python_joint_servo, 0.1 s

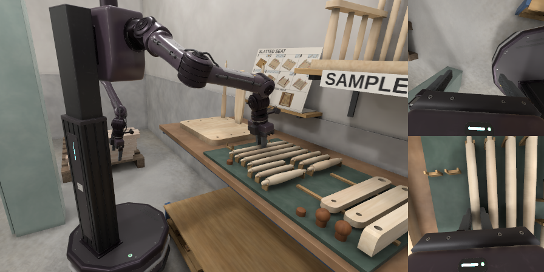R joints -38 62 34 84 -66 -20 86, 332 -614 805, 21 -9 -97, -42 -91 -1, 19. L joints 44 43 -124 93 -34 -44 119, 187 268 575, -1 23 -97, -29 -93 -22, 110. Torso joints 741. Base. Camera -566 -951 1162, 77 55 -32, 59 -80 3
right.servo_j([-0.657, 1.085, 0.590, 1.474, -1.160, -0.351, 1.499])
right.gripper.move(0.019)
left.servo_j([0.771, 0.744, -2.159, 1.620, -0.590, -0.769, 2.075])
left.gripper.move(0.110)
torso.move(0.741)
base.move(0.000, 0.000, 0.000)

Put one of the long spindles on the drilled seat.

right.servo_j([-0.666, 1.087, 0.613, 1.483, -1.179, -0.351, 1.507])
right.gripper.move(0.000)
left.servo_j([0.771, 0.744, -2.159, 1.619, -0.589, -0.769, 2.075])
